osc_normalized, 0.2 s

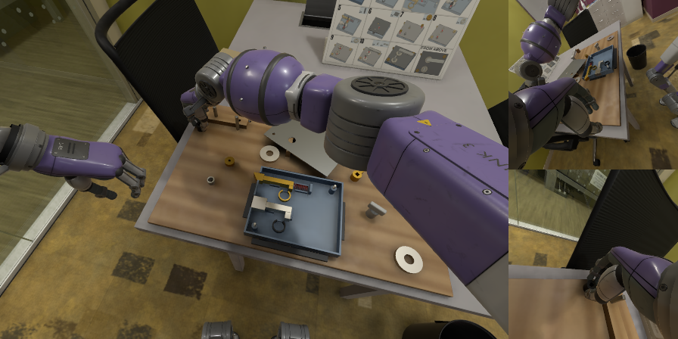R 618 154 774, 0 0 -100, 71 70 0, 16, tips 15 31 125, 24 63 125, 6 62 125, -10 40 66. L 360 248 865, 0 0 -100, -28 96 0, 26, tips 15 -26 124, 24 -67 125, 6 -67 125, -10 -40 66. Base. Head 0 58. Camera 171 0 1245, 53 0 -85, 0 -100 0

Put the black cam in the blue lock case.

[0.000, 0.000, 0.000, 0.000, 0.000, 0.000, 1.00, 0.010, 0.041, -0.015, -0.006, -0.015, -0.006, -0.006, -0.017, -0.010, 0.000, 0.000, -0.012, 0.000, 0.000, 0.000, 0.000, 0.000, 0.000, 0.47, 0.000, 0.000, 0.000, 0.000, 0.000, 0.000, 0.000, 0.000, 0.000, 0.000, 0.000, 0.000, 0.000, 0.000, 0.000, 0.000, 0.000]
